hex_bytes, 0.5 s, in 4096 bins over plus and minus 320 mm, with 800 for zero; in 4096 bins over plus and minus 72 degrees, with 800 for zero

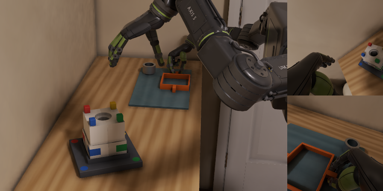R 151 790 1886, -4 91 -42, -99 2 12, 11, tips 15 31 125, 24 56 126, 6 57 126, -10 40 66, -21 39 59. L -13 414 1063, 0 100 0, 99 0 -12, 96, tips 15 12 123, 21 -106 124, 4 -106 125, -13 -107 122, -28 -104 102. Base. Camera 823, 0 43 90, 100 0 0

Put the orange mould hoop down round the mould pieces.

8517FF751800800800FFF8018317F08007ED7F67F97E87F48008007E58088077EA800800800800800800000800800800800800800800800800800800800800800800800800800
